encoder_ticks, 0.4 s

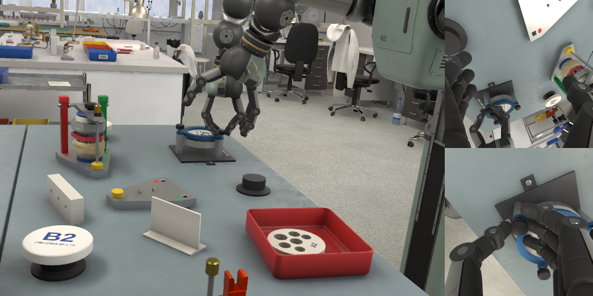R joints 99 5 -109 78 -74 12 172, 560 4 945, 0 0 -100, 99 -15 0, 16, tips 0 -17 145, 23 11 145, 0 17 147, -23 11 146. L joints 114 53 -115 109 -57 1 -35, 603 232 1035, 37 -22 -90, 93 2 37, 112, tips 0 66 145, 23 -64 147, 0 -64 147, -23 -64 146. Torso joints 761. Base. Camera 737 1217 1241, -15 -95 -27, -99 13 8
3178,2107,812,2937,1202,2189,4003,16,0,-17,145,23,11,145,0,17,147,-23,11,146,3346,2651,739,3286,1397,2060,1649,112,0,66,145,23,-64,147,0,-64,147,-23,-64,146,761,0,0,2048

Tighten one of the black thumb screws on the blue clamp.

3183,2106,805,2939,1207,2195,3946,19,0,-19,145,23,13,145,0,18,147,-23,13,146,3346,2651,739,3287,1397,2059,1649,112,0,66,145,23,-64,147,0,-65,147,-23,-64,146,761,0,0,2048
